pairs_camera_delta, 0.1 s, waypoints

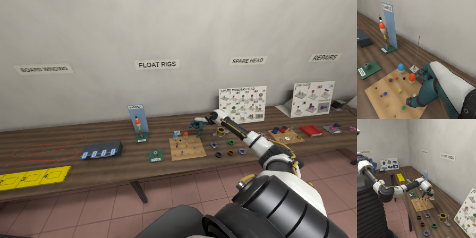R 100 84 794, -40 83 39, -54 -56 63, 43, tips 15 4 125, 15 80 125, 6 43 74, -10 40 66, -21 39 60. Base. Head -34 40. Camera 707, 1 -75 -66

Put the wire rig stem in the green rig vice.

position x=-18 y=-14 z=+27 rotation rx=+0.3 ry=-1.3 rz=-0.7 grip=-13 thumb thumb_x=+0 thumb_y=+9 thumb_z=+0 index index_x=+0 index_y=-12 index_z=+0 middle middle_x=+0 middle_y=+1 middle_z=+0 ring ring_x=-1 ring_y=+0 ring_z=+0 little little_x=+0 little_y=+0 little_z=+1 | base forward=+0 left=+0 turn_left=+0.0 | head pan=+0.5 tilt=-0.2
